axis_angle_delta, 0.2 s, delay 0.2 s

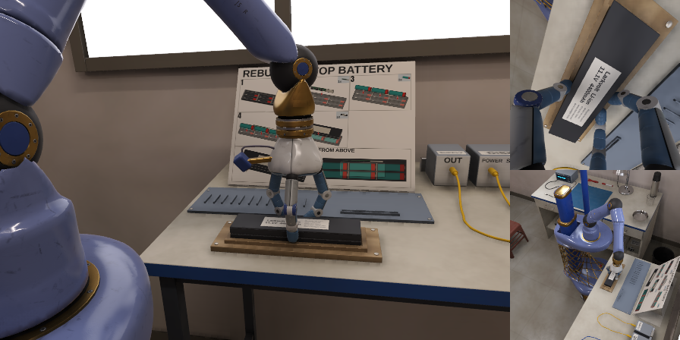R 395 -230 25, -7 -1 -100, 100 3 -7, 48, tips 0 -45 147, 15 20 142, -15 20 142. Base. Camera -195 -334 315, 91 27 -31, 26 -96 -5

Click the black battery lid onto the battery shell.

position: 0.0 0.0 -0.4; gripper: 3.4; thumb: 0.0 1.9 -0.4; index: 0.2 -1.0 -0.1; middle: -0.2 -1.0 -0.1
base: 0.0 0.0 0.0
